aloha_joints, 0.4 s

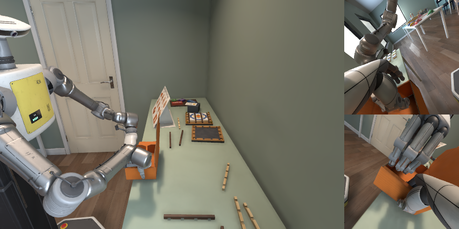R joints 43 28 -66 92 66 -51 -28, 550 12 805, -1 -1 -100, 3 100 -1, 3, tips 19 52 131, 25 72 135, 7 71 133, -11 71 130. L joints 23 38 -44 119 67 -64 -31, 476 63 888, 0 -14 -99, -3 99 -14, 48, tips 13 -19 134, 25 -83 135, 6 -83 135, -11 -83 131. Torso joints 836. Base. Camera 651 -824 1524, 7 92 -39, 100 -9 -2
[0.407, 0.659, -0.761, 2.069, 1.164, -1.109, -0.545, 0.46, 0.013, -0.019, 0.134, 0.025, -0.083, 0.135, 0.006, -0.083, 0.135, -0.011, -0.083, 0.131, 0.744, 0.490, -1.149, 1.608, 1.160, -0.888, -0.488, 0.03, 0.019, 0.052, 0.131, 0.025, 0.072, 0.135, 0.007, 0.071, 0.133, -0.011, 0.071, 0.130, 0.836, 0.000, 0.000, 0.000]

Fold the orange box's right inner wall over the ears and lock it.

[0.425, 0.655, -0.778, 2.008, 1.224, -1.102, -0.643, 0.46, 0.013, -0.018, 0.134, 0.025, -0.083, 0.135, 0.006, -0.083, 0.135, -0.011, -0.083, 0.131, 0.744, 0.490, -1.149, 1.608, 1.160, -0.888, -0.488, 0.00, 0.013, 0.060, 0.128, 0.025, 0.065, 0.133, 0.006, 0.069, 0.131, -0.011, 0.070, 0.130, 0.836, 0.000, 0.000, 0.000]
